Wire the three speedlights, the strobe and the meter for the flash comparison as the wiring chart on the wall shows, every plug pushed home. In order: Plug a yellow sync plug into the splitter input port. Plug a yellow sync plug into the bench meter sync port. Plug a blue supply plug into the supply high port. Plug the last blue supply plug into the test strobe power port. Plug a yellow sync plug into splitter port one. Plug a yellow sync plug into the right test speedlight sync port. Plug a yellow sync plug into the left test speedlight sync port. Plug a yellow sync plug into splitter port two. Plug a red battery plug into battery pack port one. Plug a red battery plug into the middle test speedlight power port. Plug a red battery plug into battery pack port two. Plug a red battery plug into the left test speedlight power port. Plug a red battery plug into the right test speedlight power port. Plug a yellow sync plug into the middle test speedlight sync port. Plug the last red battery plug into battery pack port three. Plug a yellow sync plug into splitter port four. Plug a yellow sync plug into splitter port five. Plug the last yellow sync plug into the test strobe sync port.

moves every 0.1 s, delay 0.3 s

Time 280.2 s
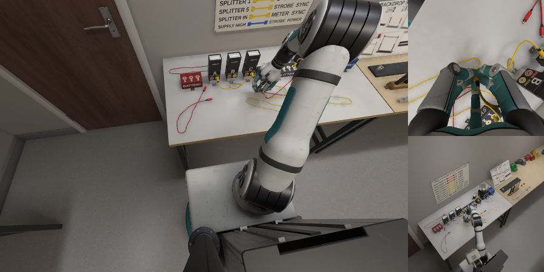C564 R569669401469595493507509599006t500489642i510496642m507508642r493508642l490497641e561551328

R527502551513489492500
R524503553513490492500
R520504554513490492500
R516506552512490492500
R509510539509493494500
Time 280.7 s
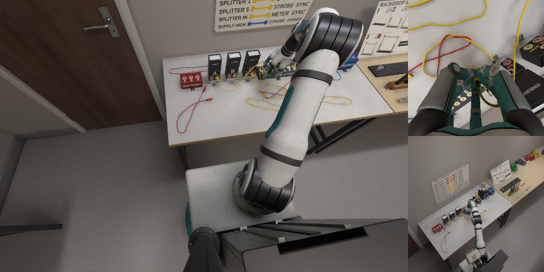C564 R588669431481597512485485598006t500489642i510496642m507508642r493508642l490496641e567563337

R503513523506496497500
R500508510
hold
hold
R498499499501500499500
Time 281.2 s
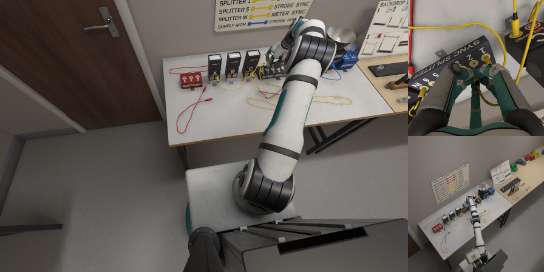C564 R596674453488596526469471591006t500489642i510496642m507508642r493508642l490496641e569580346

hold
hold
R500499499
hold
hold
